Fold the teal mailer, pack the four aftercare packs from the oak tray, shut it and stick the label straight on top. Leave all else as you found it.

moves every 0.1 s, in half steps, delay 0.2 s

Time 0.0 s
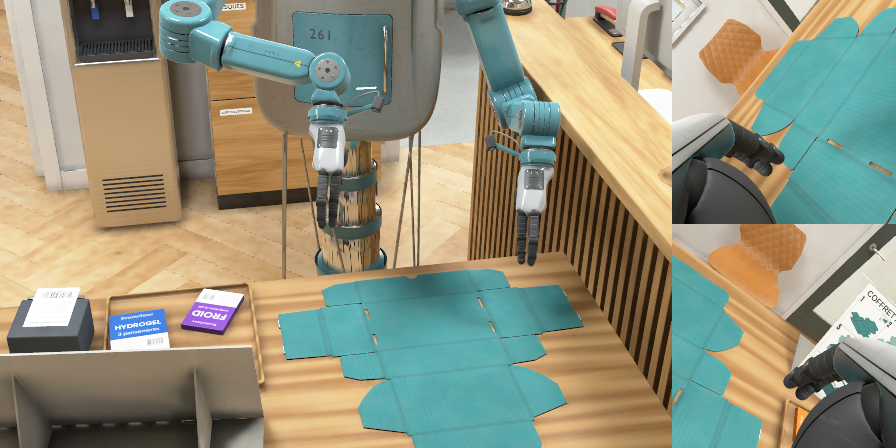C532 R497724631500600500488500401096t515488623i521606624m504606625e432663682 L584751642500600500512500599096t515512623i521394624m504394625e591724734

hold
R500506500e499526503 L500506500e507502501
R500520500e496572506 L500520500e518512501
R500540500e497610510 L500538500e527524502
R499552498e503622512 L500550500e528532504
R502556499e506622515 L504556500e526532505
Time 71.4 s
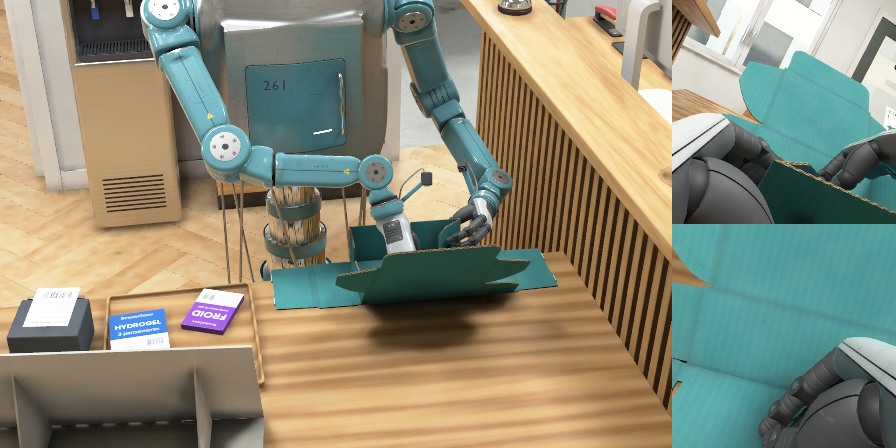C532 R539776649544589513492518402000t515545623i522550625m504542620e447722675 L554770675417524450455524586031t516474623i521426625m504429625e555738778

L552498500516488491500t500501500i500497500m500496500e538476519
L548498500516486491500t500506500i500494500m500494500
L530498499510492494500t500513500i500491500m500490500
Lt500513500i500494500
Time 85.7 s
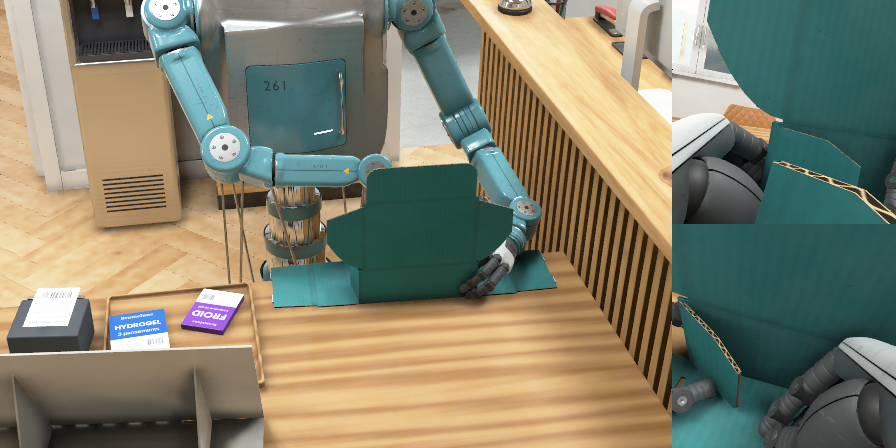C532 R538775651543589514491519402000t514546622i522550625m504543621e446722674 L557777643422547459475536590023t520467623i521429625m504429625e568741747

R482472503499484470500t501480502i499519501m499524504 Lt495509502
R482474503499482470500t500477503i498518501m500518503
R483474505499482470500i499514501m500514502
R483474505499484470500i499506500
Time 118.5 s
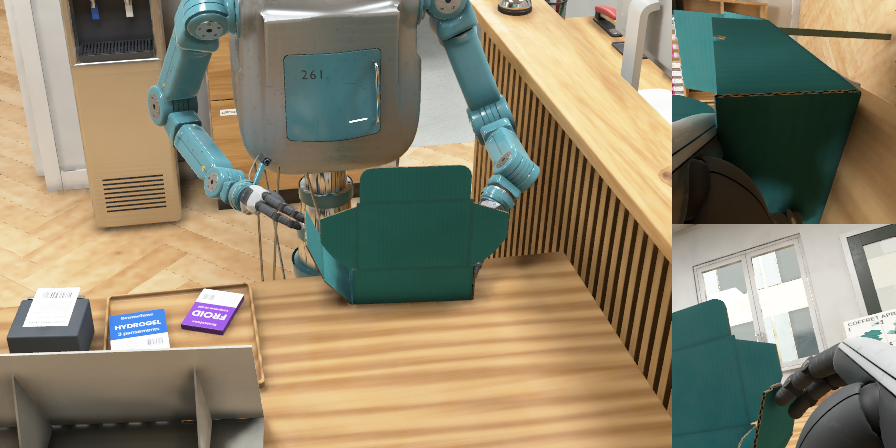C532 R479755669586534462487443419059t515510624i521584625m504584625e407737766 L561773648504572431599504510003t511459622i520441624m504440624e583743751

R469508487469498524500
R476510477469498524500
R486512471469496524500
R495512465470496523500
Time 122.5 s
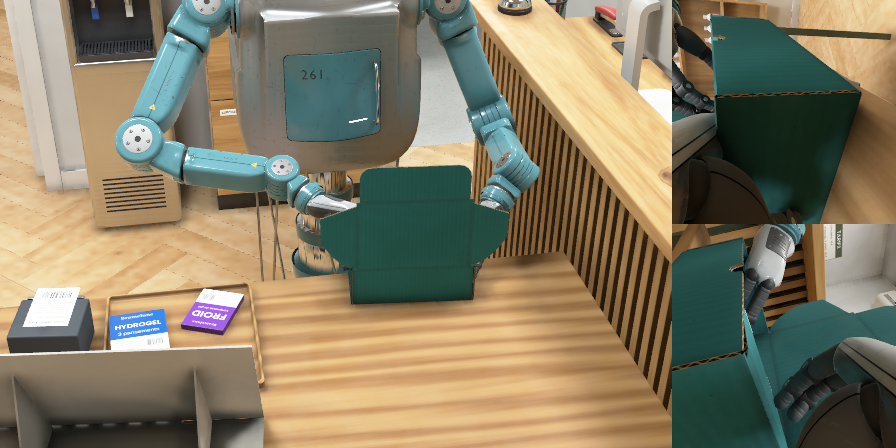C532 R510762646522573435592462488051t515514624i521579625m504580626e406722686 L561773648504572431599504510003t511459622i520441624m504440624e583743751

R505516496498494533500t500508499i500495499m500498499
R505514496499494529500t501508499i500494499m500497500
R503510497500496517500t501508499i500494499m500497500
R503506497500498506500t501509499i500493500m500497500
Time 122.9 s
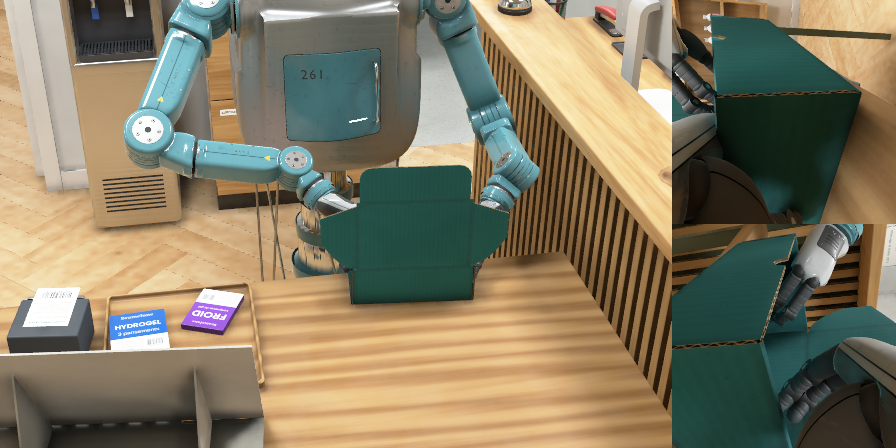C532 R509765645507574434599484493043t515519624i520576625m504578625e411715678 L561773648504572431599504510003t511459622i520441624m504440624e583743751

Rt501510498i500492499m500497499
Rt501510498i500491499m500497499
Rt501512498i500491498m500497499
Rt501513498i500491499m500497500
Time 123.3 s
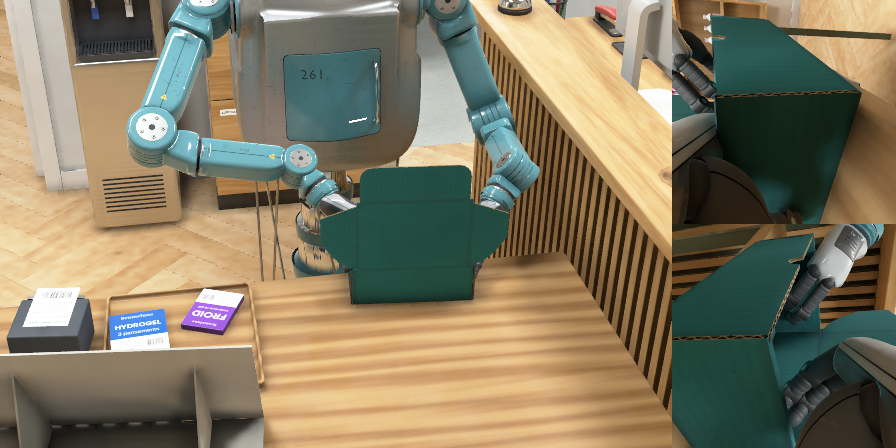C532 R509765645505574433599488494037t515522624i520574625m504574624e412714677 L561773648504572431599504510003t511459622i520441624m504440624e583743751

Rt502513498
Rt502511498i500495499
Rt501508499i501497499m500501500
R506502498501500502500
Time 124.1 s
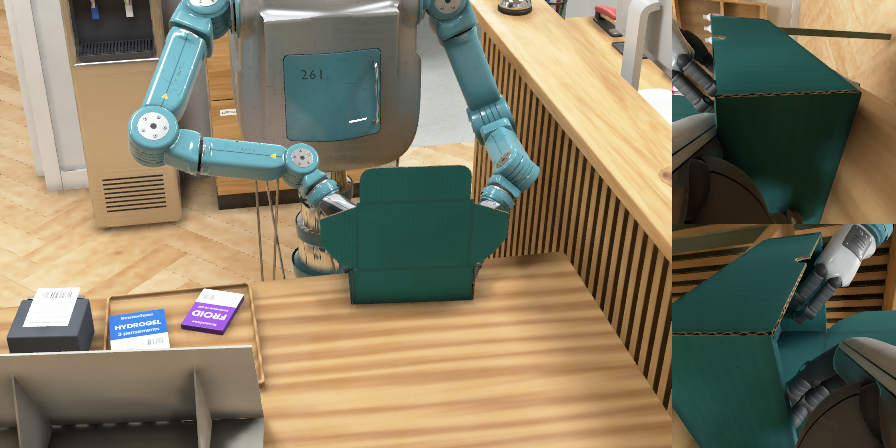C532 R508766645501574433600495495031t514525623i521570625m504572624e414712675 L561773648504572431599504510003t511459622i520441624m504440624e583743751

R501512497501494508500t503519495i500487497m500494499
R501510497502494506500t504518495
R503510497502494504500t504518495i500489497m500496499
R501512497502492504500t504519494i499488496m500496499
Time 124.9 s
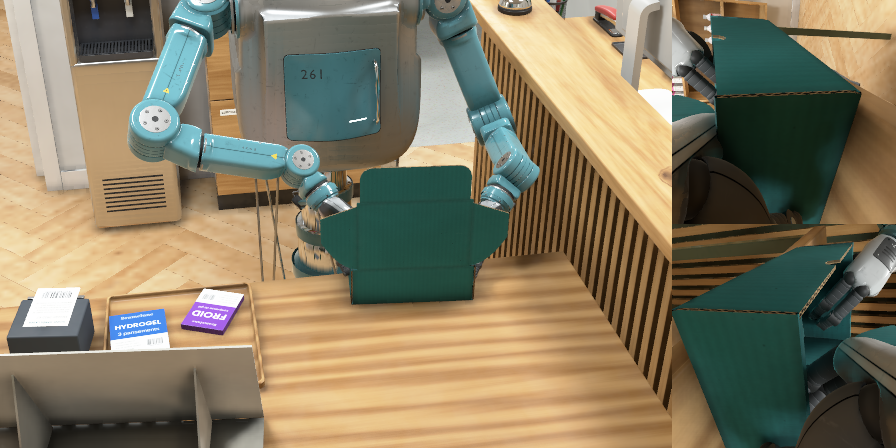C532 R506768645500573432600503504014t513534622i520565624m504562623e413709673 L561773648504572431599504510003t511459622i520441624m504440624e583743751

Rt506523491i500479493
hold
hold
hold
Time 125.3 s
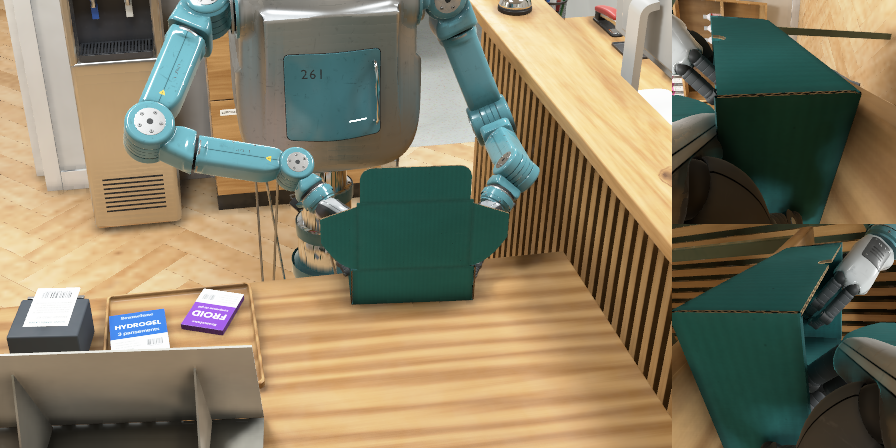C532 R506768645503574432600498502013t513534622i521564625m504562623e411710675 L561773648504572431599504510003t511459622i520441624m504440624e583743751

hold
R500506496
R500498496
R502496495t506524490m501494497
hold
R503500497t504517494i498484494m500496498
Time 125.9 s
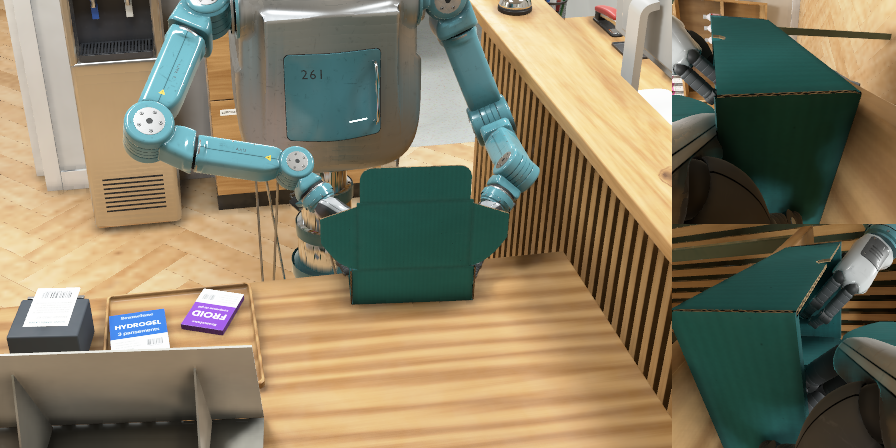C532 R506767645502574433600498502013t515535622i522564625m504561623e411710675 L561773648504572431599504510003t511459622i520441624m504440624e583743751

Rt503514496i498486496m500497499
hold
Ri499487495
Rt504518494i499484494m500494498
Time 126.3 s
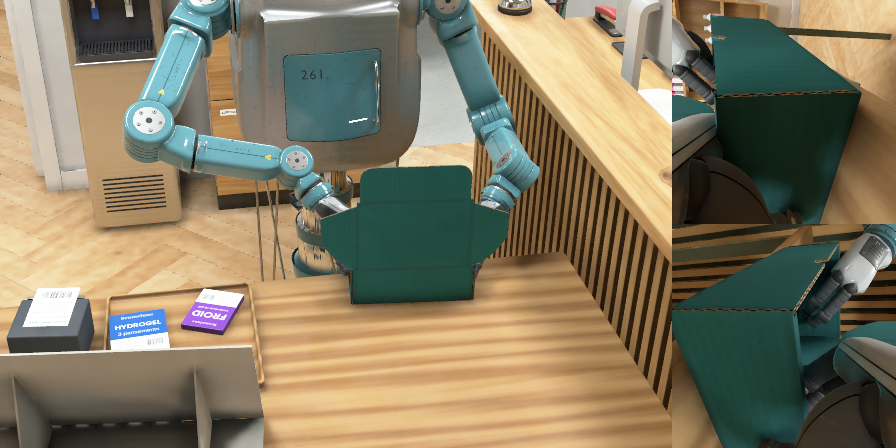C532 R506767645503574433600498502013t515534623i521563625m505561623e411710675 L561773648504572431599504510003t511459622i520441624m504440624e583743751

hold
R501500497i500485495
R501496497
R500492496t503518494
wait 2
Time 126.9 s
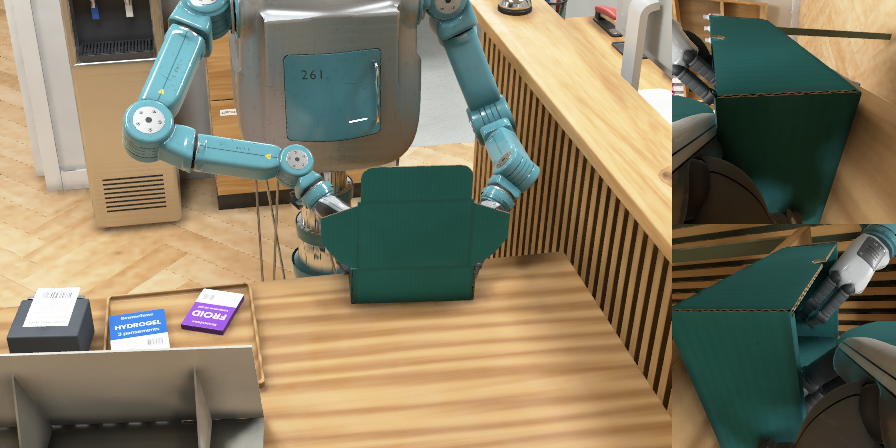C532 R506766645503574433600498502012t516534623i522563625m504561623e411709674 L561773648504572431599504510003t511459622i520441624m504440624e583743751

R501502497
Rt503520493i498483494m500493497
Rt503519493
Rt503517494i499485494m500494497
Rt503520493i500483494m500493497
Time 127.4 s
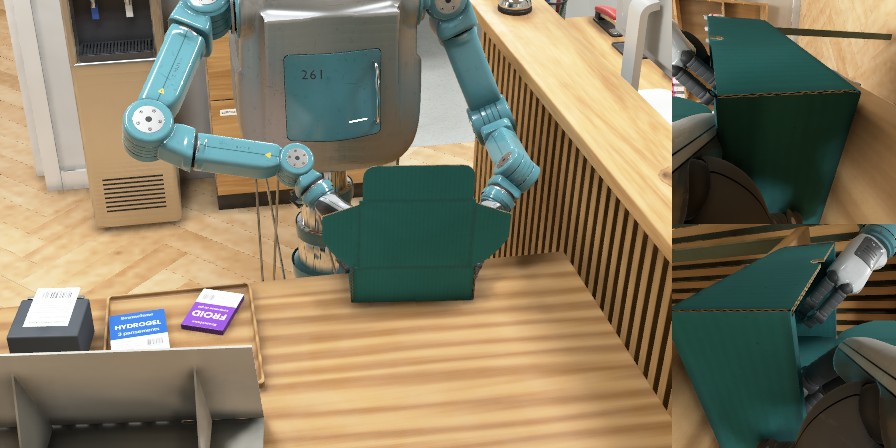C532 R506766645503574433600498502011t515535623i521562625m504560623e411709674 L561773648504572431599504510003t511459622i520441624m504440624e583743751

Rt503523491i500482493m501492496
Rt503521492i499484494m501493497
Rt502517494i498487495m500494497
hold
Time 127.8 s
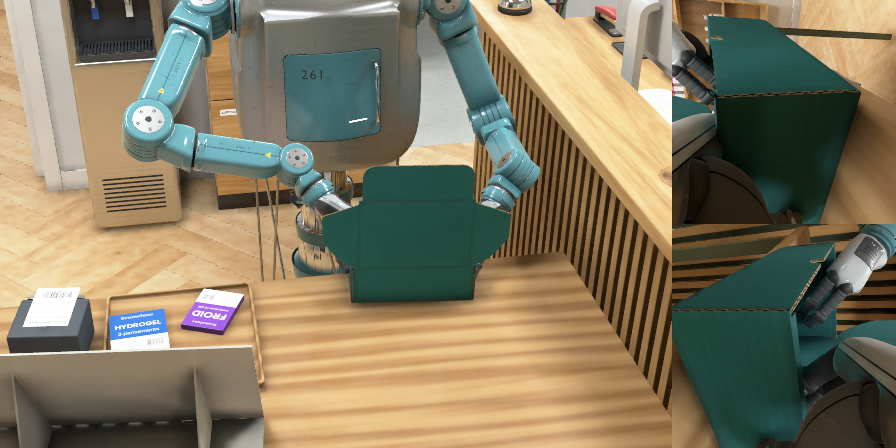C532 R506765644503574433600498502010t516535623i522561625m505560623e411709674 L561773648504572431599504510003t511459622i520441624m504440624e583743751

Ri499487495
R501504497t501510497i500492498m500497499
R501510497t501502500i500499500m501499500
R501512497t501500500i501500500m501500500
R501508497t500501500i500500499
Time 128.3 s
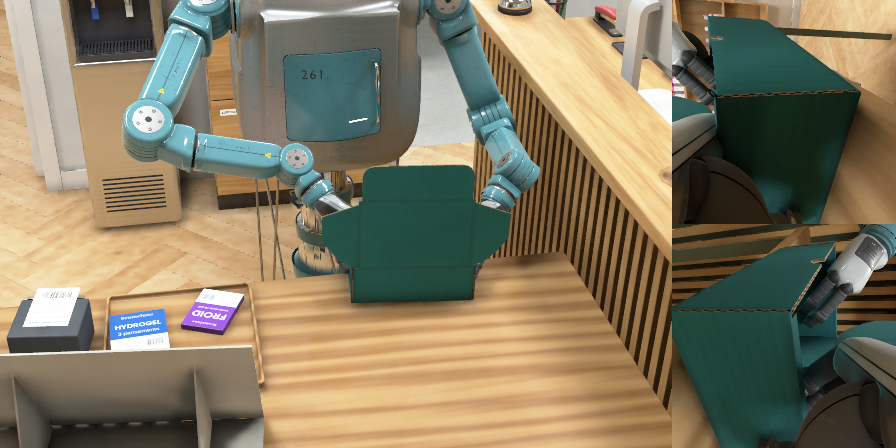C532 R506766645503574433600498502012t516534624i521562625m504560623e411710675 L561773648504572431599504510003t511459622i520441624m504440624e583743751

R501510497i500499500
R500516496e502502499
R500524496i500499500e503506501
R500528496t501503499e504510505
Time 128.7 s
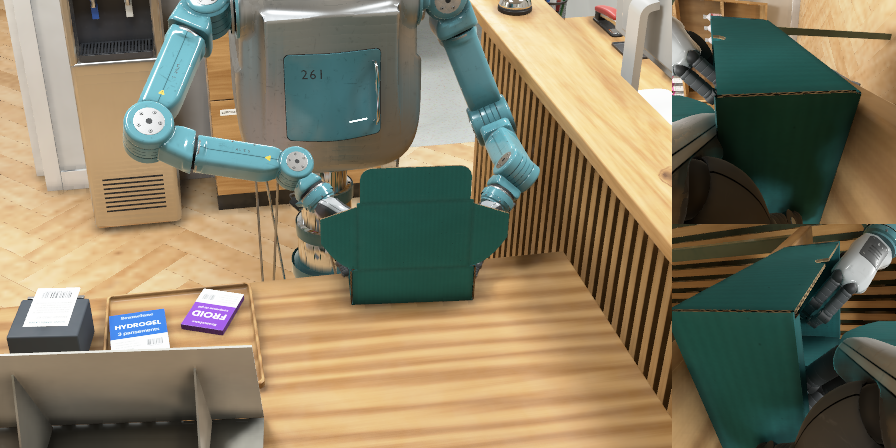C532 R506768644503574433600498502014t515532624i521563625m505560623e411710675 L561773648504572431599504510003t511459622i520441624m504440624e583743751

R498526496i500498499
Rt502505498i500497499
Rm499498499
Rt501507498i500495499m499501501
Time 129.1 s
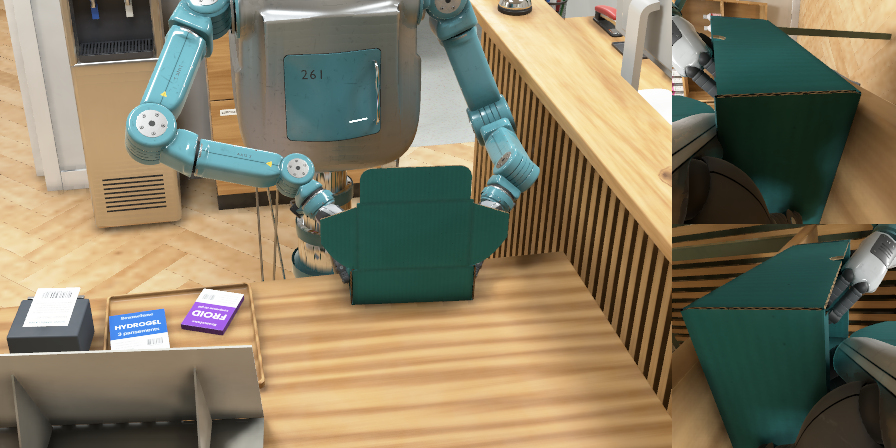C532 R506771644503574433600497502016t515532624i521564625m505562623e412712675 L561773648504572431599504510003t511459622i520441624m504440624e583743751

Rt502517495i500489497m500498500
Rt504528489i499482493m501494498
Rt505530487i499479492m501491497
hold
R499510498
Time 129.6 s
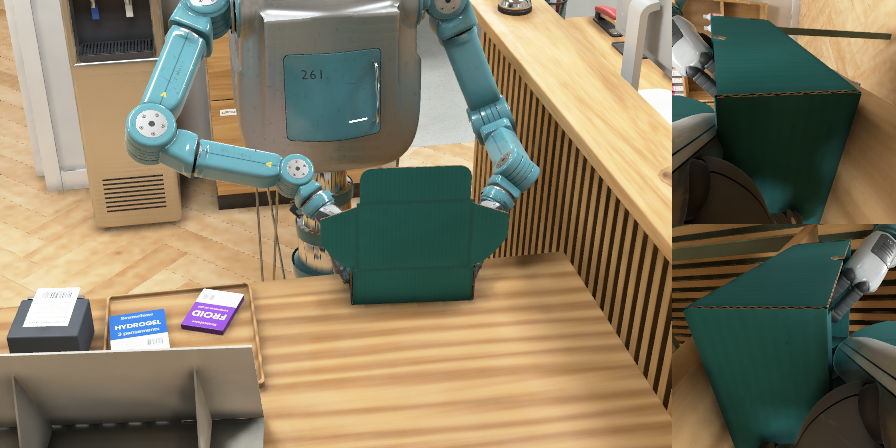C532 R506771644503574433600497502013t514534623i521563625m505561624e412712676 L561773648504572431599504510003t511459622i520441624m504440624e583743751

Rt504528488i499483493
Rm500495498
Rt505526489
Ri500487495m500495498
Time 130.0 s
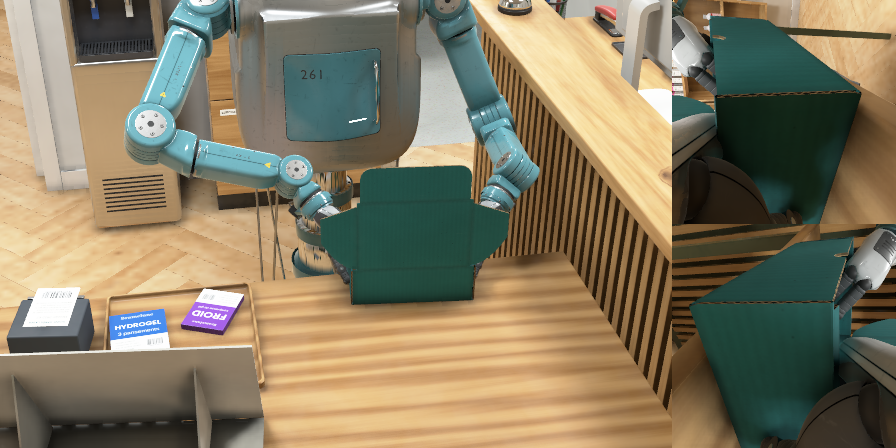C532 R505771644503574433600498502004t514538622i520556623m505558623e411712676 L561773648504572431599504510003t511459622i520441624m504440624e583743751

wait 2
R506516500
R506526500
R504534498
R504540498
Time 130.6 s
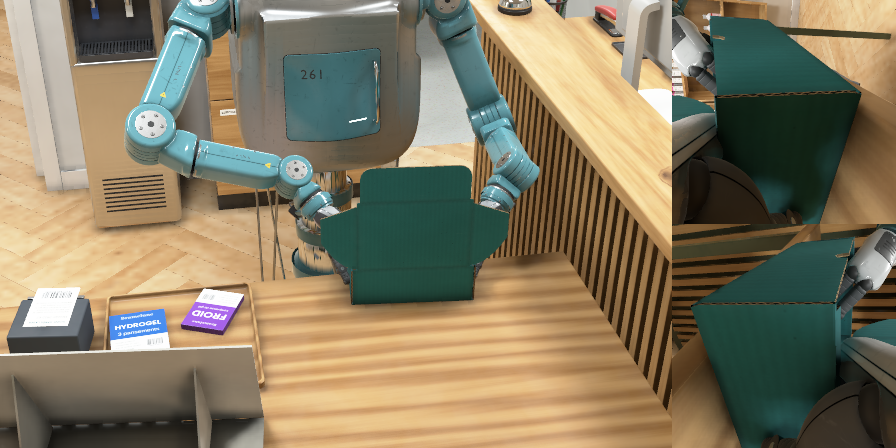C532 R505772644503573432600498501003t512538622i520556623m504558623e412712676 L561773648504572431599504510003t511459622i520441624m504440624e583743751

R502502495500500500500 L502504495500500500500
hold
Rt507525488i500485493 L503506497
hold
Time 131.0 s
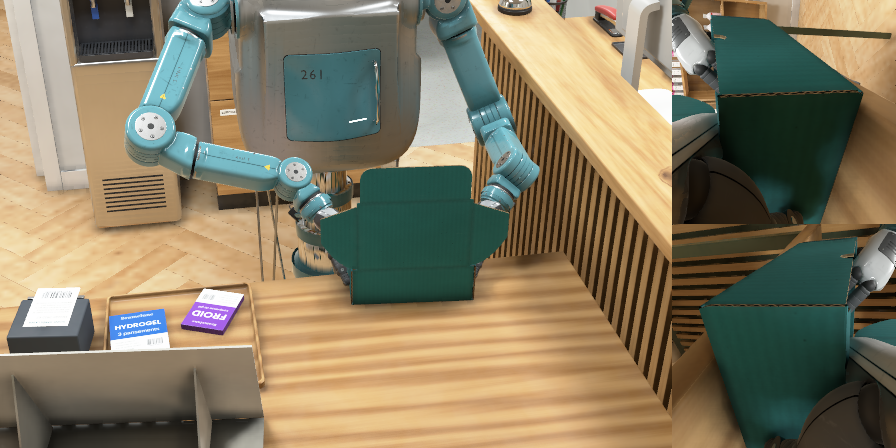C532 R505772643503573432600497501003t511539622i520557624m505558623e411713677 L561772647505572430599504510004t512459622i520441624m504439624e583743751

hold
hold
B502493502
B506481506
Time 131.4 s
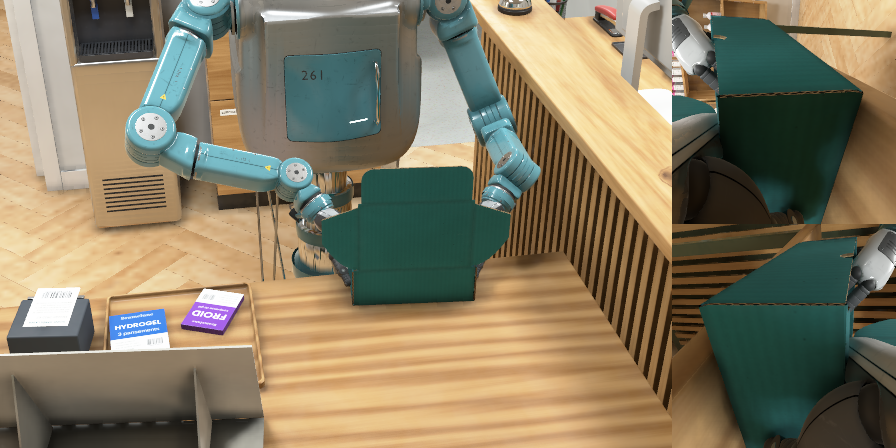C532 R505772643503573432600497501003t512539622i521557624m505558623e411713677 L561772648504572430599504510004t512459622i520441624m504439624e583743751

B510468510
B514457513
B517449516
Rt505524489 B518445518
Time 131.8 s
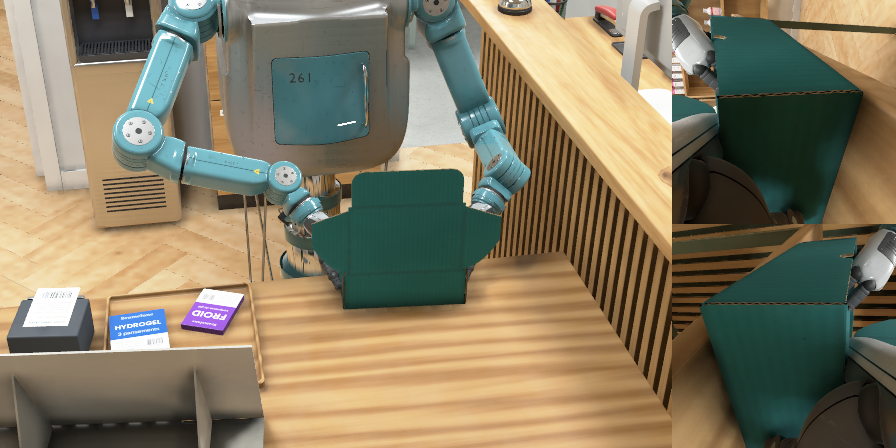C532 R497772638505573432600497504003t512539622i521557624m505559623e402713668 L553772644506571430599504513004t512459622i520441624m504439624e571743747

B518446518
B516450516
B514457513
R503500501501500502500 B510468510
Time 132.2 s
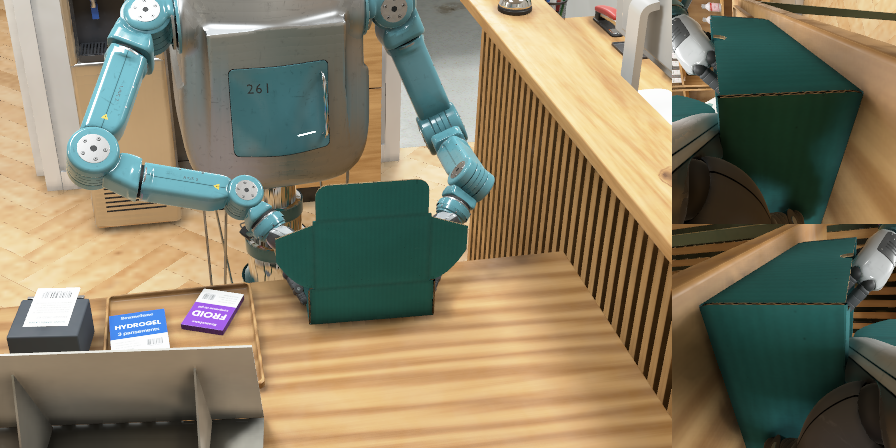C532 R481772626509573432599497510003t511539622i521557624m505559623e385713652 L537772635510572431598504518004t512459622i520441624m504439624e550743740

Lt505476489 B506481507
hold
hold
hold
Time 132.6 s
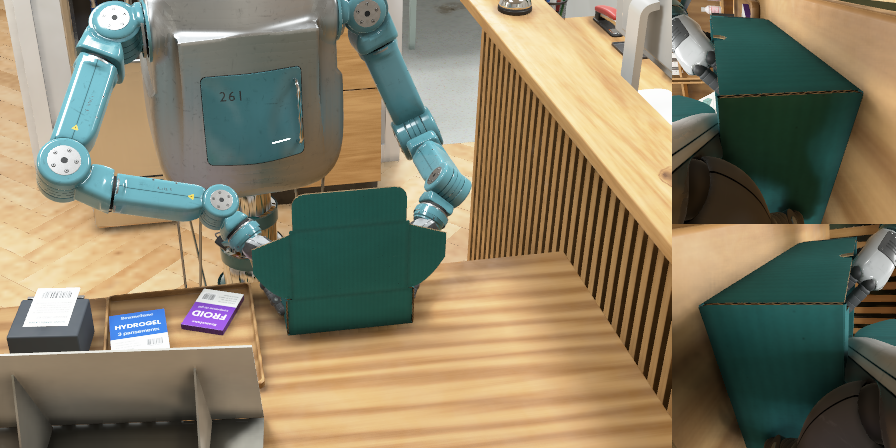C532 R475772621510573433599497512003t511539622i521557624m505559623e378713644 L530772631512572431598503520004t512459622i520441624m504439624e541743736

hold
hold
R500500500t504521491i499486494 L500500500500500500500t505479490i500515494m500508497
Rt502510497i499494498m500497499 Lt502490497i500507498m500504499
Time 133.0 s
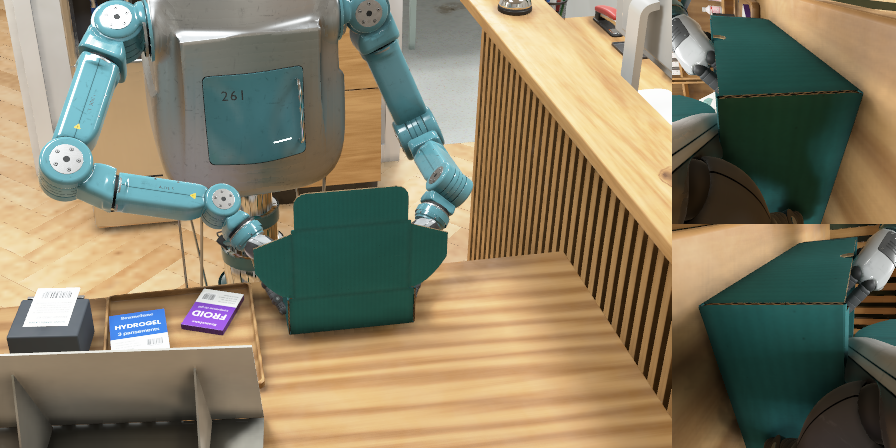C532 R476772622510573433599498512004t511539622i521557624m505559623e379713645 L531772631512572431598504520004t512459622i520441624m504439624e542743737

Rt500499500i500501500m500501500 Lt499500500i499500500m500500499
Lt500501500i500499500m500499500
Rt500499500i500502500m500502500 Lt500501500i500498500m500498500
Rt500499500i500502500m500502500 Lt500502500i500498500m500498500
Rt500497500i500504500m500504500 Lt500503500i500496500m500496500
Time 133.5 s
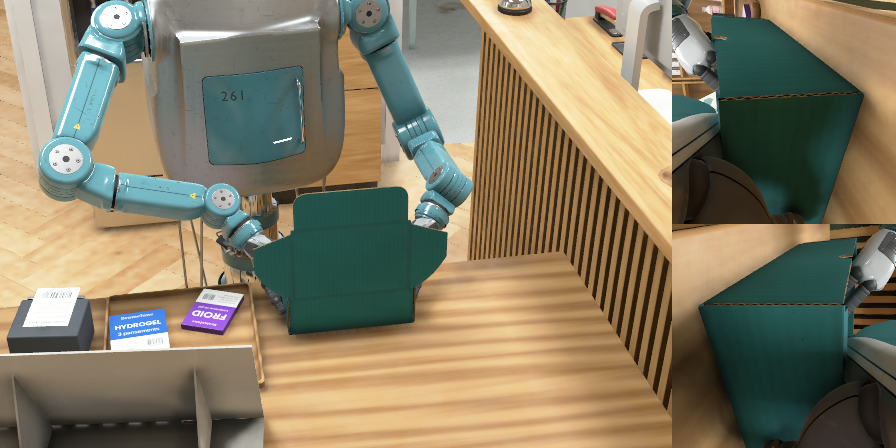C532 R476772621510573433599498512008t511537623i521559624m505560624e379713645 L531772631512571431598504520008t511461622i520439624m504438625e542743737

Rt502489501i500509501m500508501 Lt502512501i500493500m500494500
Rt503490501i500507501m500506501 Lt503511502i501494501
Lm500498501
Rt502497501m500501501 Lt502504501i501500501
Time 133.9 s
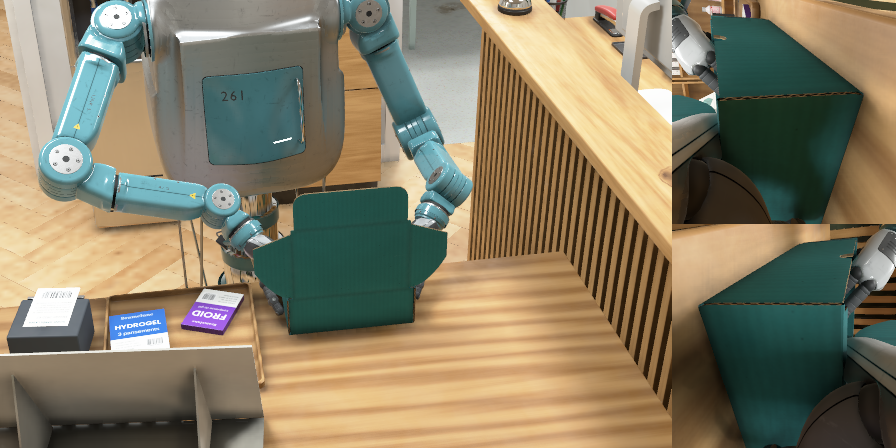C532 R476772621510573433599498512023t513528624i521567625m505567624e379713645 L531772631512572431598504520023t513470624i520433625m504432625e541743737

hold
hold
Li500499500
Li500499500
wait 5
R499500503
hold
hold
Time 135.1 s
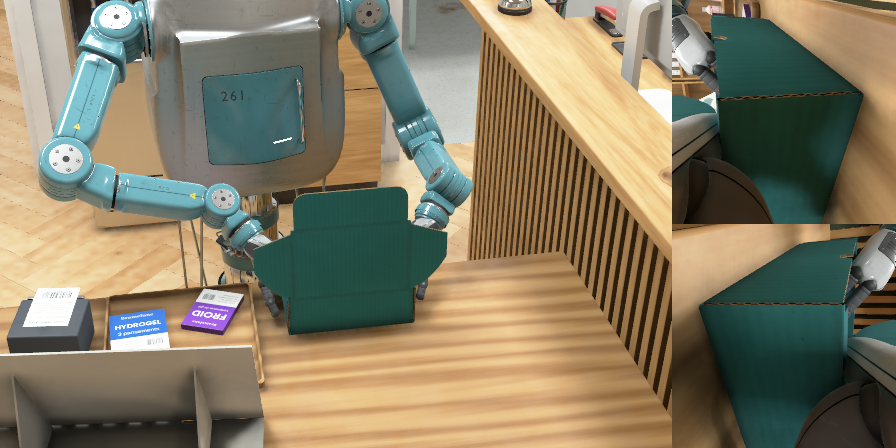C532 R475772622510573433599498512027t515525625i521568625m505568625e379713645 L531772631512572431598504520028t515474624i521431626m504432626e541743737

hold
R497484514 L498484516
R495466530 L495468530
R495458536 L493462537
R495460536 L492462538
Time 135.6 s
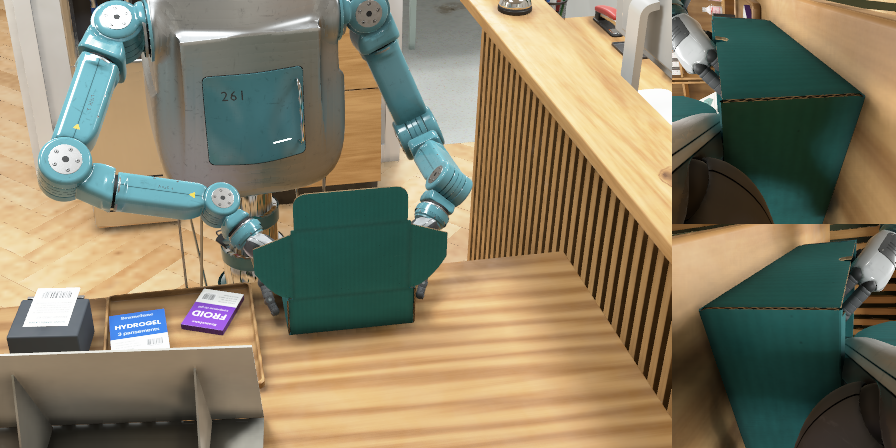C532 R475770624510574433599498512027t515525625i521568625m505568625e377712645 L530770633512571431598504520028t515474624i521431626m504432626e542742740

R495462535 L493462537
R495458536 L495462535501500502500
R491442536509500501500 L498466527507496512500
R483428533517498504500e488450477 L500472517512492525500
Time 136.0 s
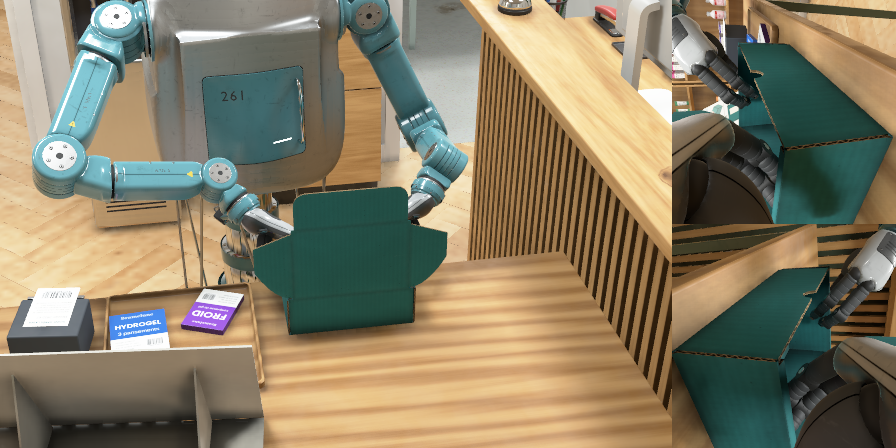C532 R474761632510573433599498512027t515525625i521568625m505568625e376711644 L529762642512572431598504521028t515474624i521431626m504432626e544741747

R460432518521498504500e466434479 L500474511517490532500e499502492
R438446501522498506500 L501474508517490532500
R421470487521498504500 L504474509517490532500
R414494479521498504500 L506476510517490532500
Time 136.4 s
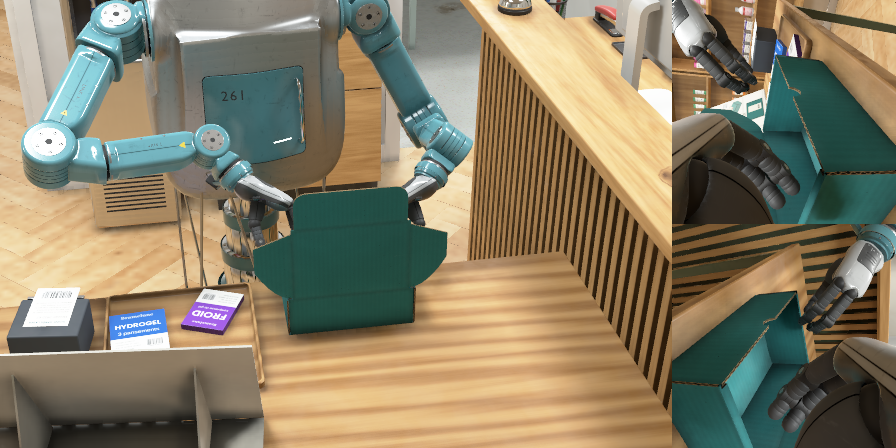C532 R468748638509581442599498513027t515525625i521568625m505568625e368699641 L528756646502579439594519527028t515474624i521431626m504432626e545741746

R410508476523498504500 L509476507517490532500
R410512474524498505500 L515476505515490533500
R411514471522498506500 L519478503515490533500
R419512475519498505500 L520480502517490532500
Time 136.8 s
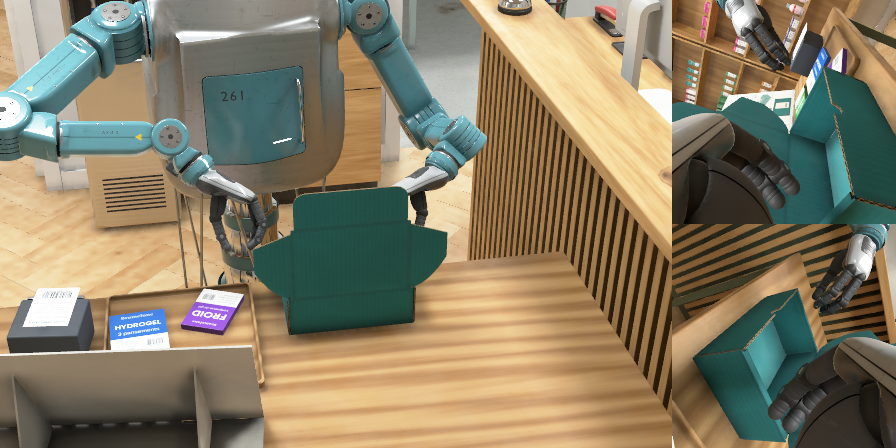C532 R449747634507589456599499515027t515525625i521568625m505568625e350688649 L529750648487585449585536538028t515474624i521431626m504432626e547740744

R448506484512498502500 L524482501516490530500
R483502494504500500500 L528486499516490530500
L530492499517488532500
L532496498517488532500
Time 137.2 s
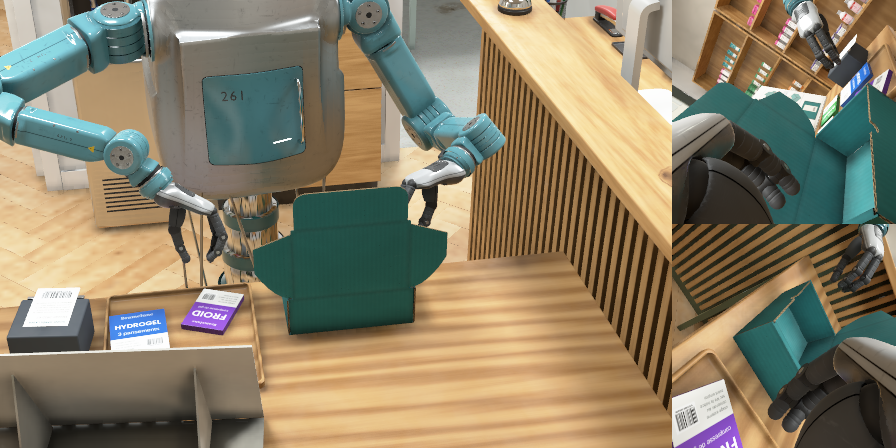C532 R435749630506594466599500516027t515525625i521568625m505568625e342682654 L533746649470586458572549549028t515474624i521431626m504432626e549739742

L530500501516490530500
L530502501516490530500
L532504500517490532500
L532504500517490532500
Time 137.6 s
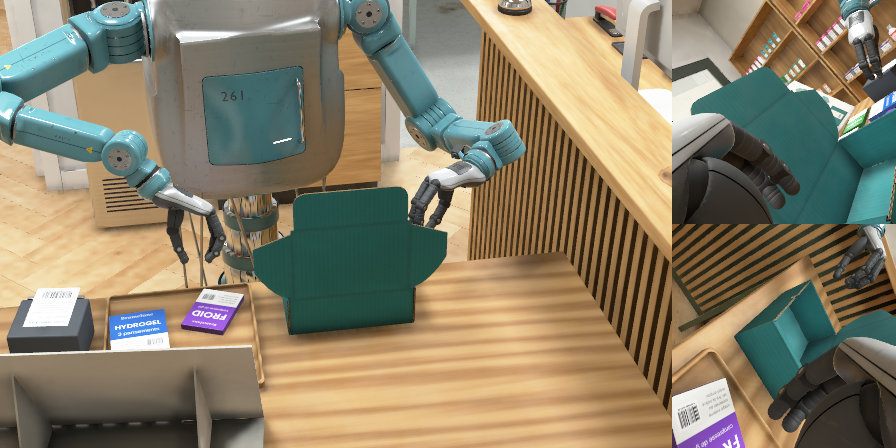C532 R435749630505594466599500516027t515525625i521568625m505568625e342682654 L539745649453581465555557561028t515474624i521431626m504432626e550738740

L530506501516490530500
L530508499516490530500
L530508499516488530500
L530508501516488530500
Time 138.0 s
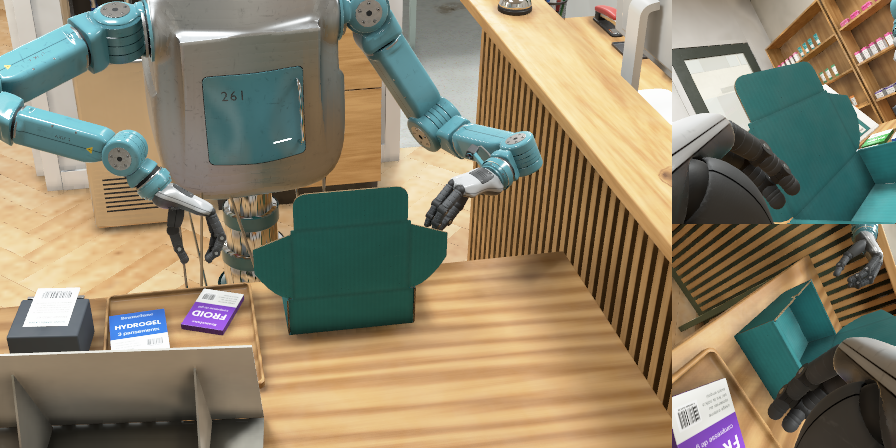C532 R435749630505594466599500516027t515525625i521568625m505568625e342682654 L545746649437572471536560572028t515474624i521431626m504432626e551738738

L529510501517490532500
L530510501517490532500
L530508501516490530500
L526508500514490529500
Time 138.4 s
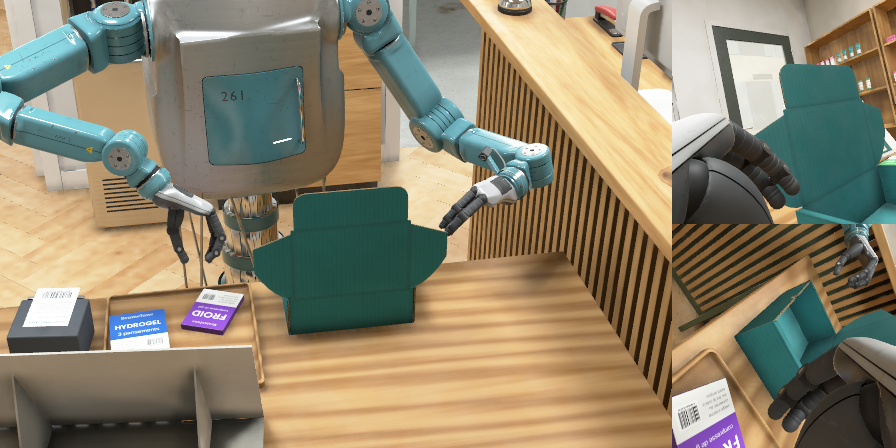C532 R435749630505594466599500516027t515525625i521568625m505568625e342682654 L551747649424559474516556581028t515474624i521431626m504432626e552737736

L515506500509492518500
hold
L500500500
Lt500497500i500504500m500503500
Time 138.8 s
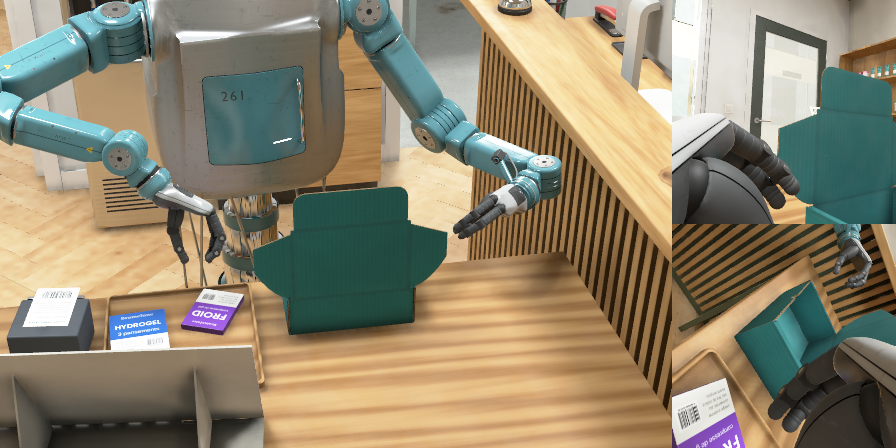C532 R435749630505594466599500516027t515525625i521568625m505568625e342682654 L556748649416548474502550586028t515474624i521431626m504432626e552737735

Lt500495500i500506500m500506500
Lt500495500i500506500
Lt500495500i500506500m500506500
Lt500496500i500506500m500506500
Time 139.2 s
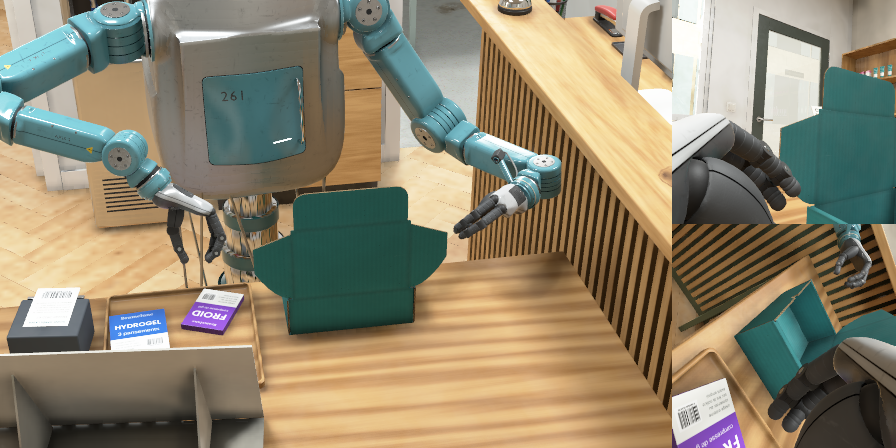C532 R435749630505594466599500516027t515525625i521568625m505568625e342682654 L556748649417549474502550587020t515471624i521436626m504436626e552737735

Lt500495500i500506500m500506500
Lt500495500i500507500m500506500
Lt500495500i500507500m500506500
Lt500495500i500506500m500506500
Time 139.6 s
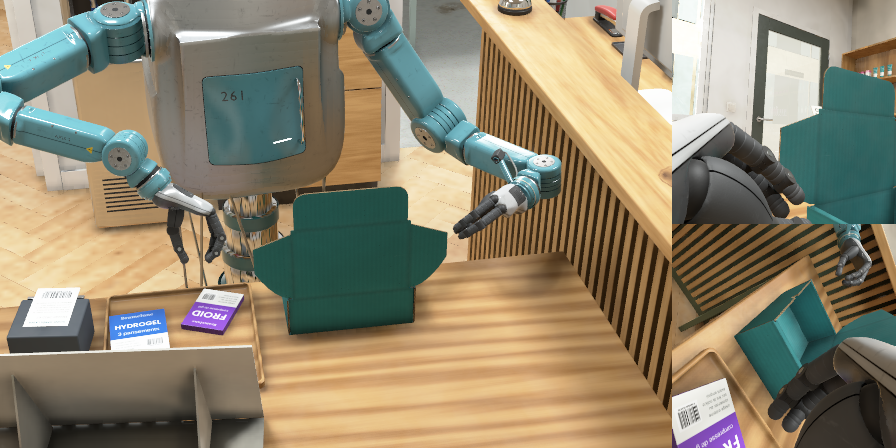C532 R435749630505594466599500516027t515525625i521568625m505568625e342682654 L556748649417549474502550587008t515466625i521443626m504443626e552737735

Lt500495500
Lt500495500
Lt501492497i499505497m500503498
hold
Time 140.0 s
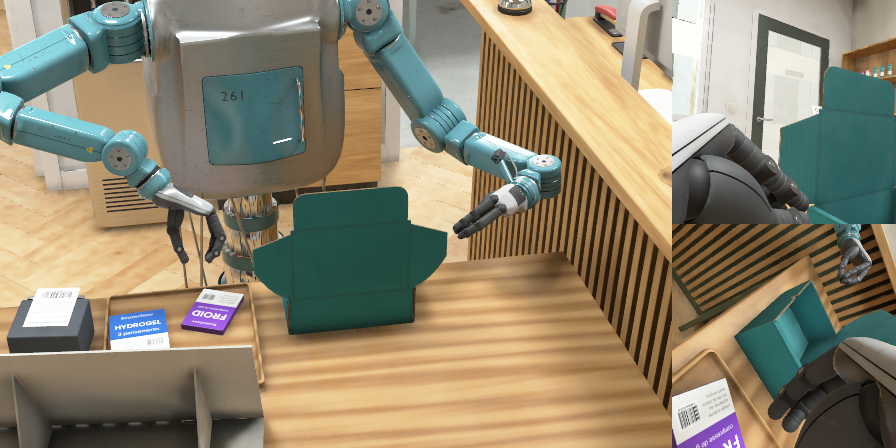C532 R435749630505594466599500516027t515525625i521568625m505568625e342682654 L556748649417549474502550586000t515461625i521449626m504449626e552737735

Lt500497499i500501500m500500499
Lt501496499i500501500m501500500
R505500502t501499500i500501500m500501500
R533498508491500499500 Li500501499m500501500
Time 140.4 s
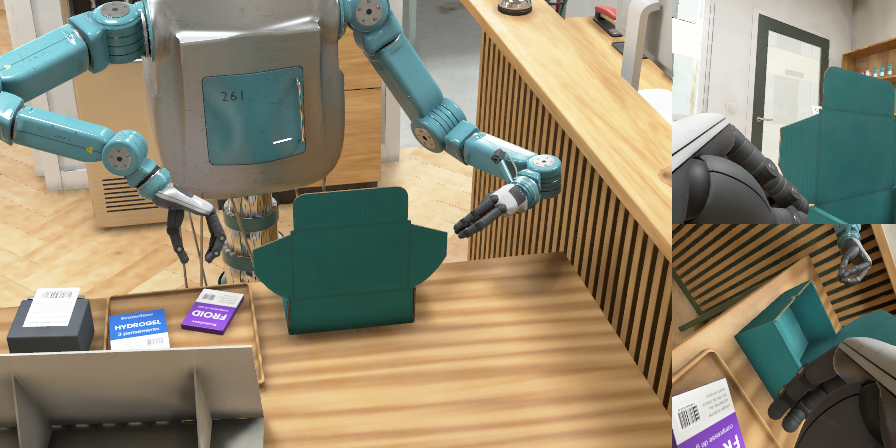C532 R435749630505594466599500516027t515525625i521568625m505568625e342682654 L556748649417549474502550586000t514460625i521451625m504451624e552737735

R565494517481502497500
R584490520476502495500 Li500502499
R586492519476502495500e570544459
R585498517476504495500e578550464
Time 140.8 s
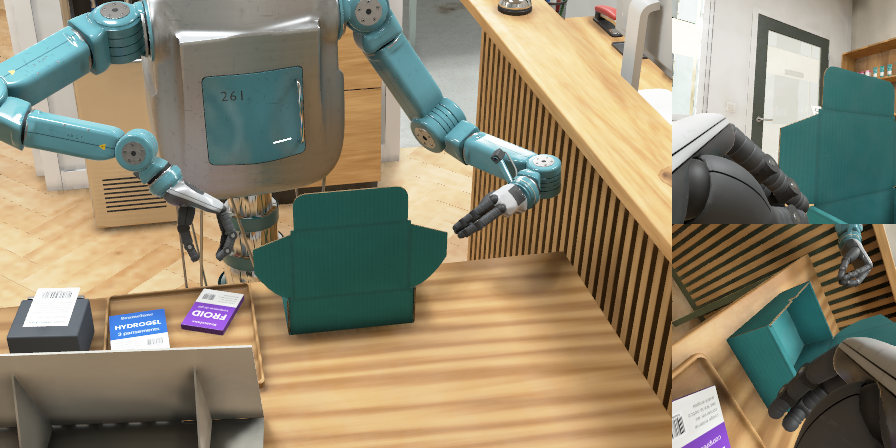C532 R445748632506591458599500515029t515525625i521569625m505569625e350688648 L556748649417549474502550587000t514459624i521449625m504451625e552737735

R583508514475504493500e584558472
R581520508474502493500
R575534500476502495500 Lt501496499i499503499
R557550486483502496500
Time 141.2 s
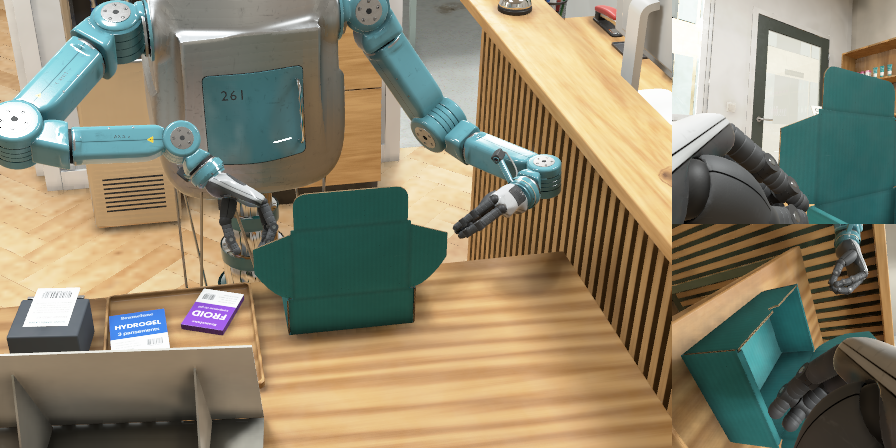C532 R463748635509581443599498513029t515525625i521569625m505569625e367700642 L556748649417549474502550587000t514459624i521449626m504451625e552737735

R532564472490500497500
R515564464
R507556458498500501500
R504548457 Lt501497499i500503499
